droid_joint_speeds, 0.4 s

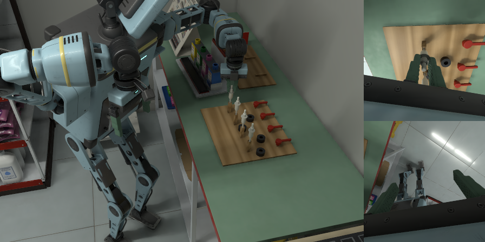R joints 1 137 47 113 -42 88 -131, 356 -244 429, 0 0 -100, 0 -100 0, 110. L joints 97 82 -84 125 85 -87 165, 360 389 142, 0 1 -100, 85 52 0, 17. Torso joints 467. Base. Camera 888 -787 1091, -42 62 -67, 83 56 0

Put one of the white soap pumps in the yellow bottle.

[0.00, 0.00, 0.00, 0.00, 0.00, 0.00, 0.00, 0.00, 0.01, 0.00, 0.01, 0.00, 0.01, -0.02, 0.00, 1.00, 0.000, 0.000, 0.000, 0.000]
